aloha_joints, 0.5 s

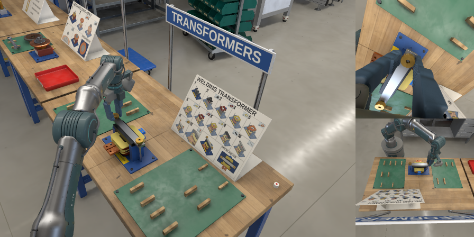R joints -48 49 45 0 85 121, 508 532 130, 0 0 -100, 96 29 0, 31. Torso joints 35. Base. Camera 114 -413 929, 48 61 -63, 81 -59 4
[-0.840, 0.858, 0.787, -0.002, 1.490, 2.114, 0.35, 0.035, 0.000, 0.000, 0.000]

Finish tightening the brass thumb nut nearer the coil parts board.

[-0.842, 0.864, 0.776, -0.002, 1.505, 2.121, 0.48, 0.035, 0.000, 0.000, 0.000]
